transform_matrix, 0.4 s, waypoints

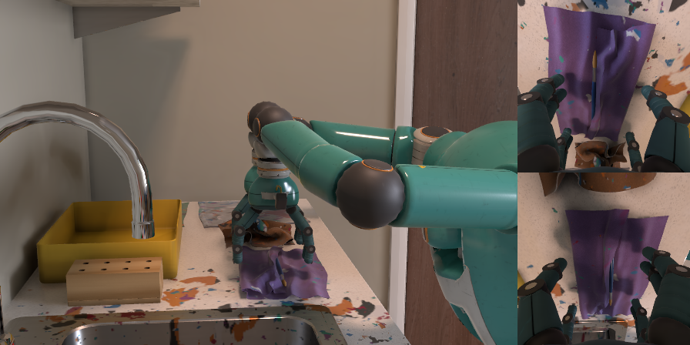R 487 -61 50, -1 0 -100, -100 -1 1, 108, tips 0 -63 146, 12 62 147, -12 62 147. L 492 49 49, 1 0 -100, 100 -1 1, 111, tips 0 65 146, 12 -64 147, -12 -63 147. Base. Camera 637 1159 412, -11 -98 -18, -99 11 -1
right matrix: 0.006 -1.000 -0.008 0.487 -1.000 -0.006 0.005 -0.061 -0.005 0.008 -1.000 0.050; gripper: 0.108; thumb: 0.000 -0.063 0.146; index: 0.012 0.062 0.147; middle: -0.012 0.062 0.147
left matrix: 0.006 1.000 0.012 0.492 1.000 -0.006 0.001 0.049 0.001 0.012 -1.000 0.049; gripper: 0.111; thumb: 0.000 0.065 0.146; index: 0.012 -0.064 0.147; middle: -0.012 -0.063 0.147
base: 0.000 0.000 0.000

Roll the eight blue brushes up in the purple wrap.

right matrix: 0.006 -1.000 -0.005 0.505 -1.000 -0.006 0.006 -0.061 -0.006 0.005 -1.000 0.049; gripper: 0.109; index: 0.012 0.063 0.146; middle: -0.012 0.063 0.146
left matrix: 0.006 1.000 0.015 0.509 1.000 -0.006 0.000 0.050 0.000 0.015 -1.000 0.049; thumb: 0.000 0.064 0.146; middle: -0.012 -0.064 0.147
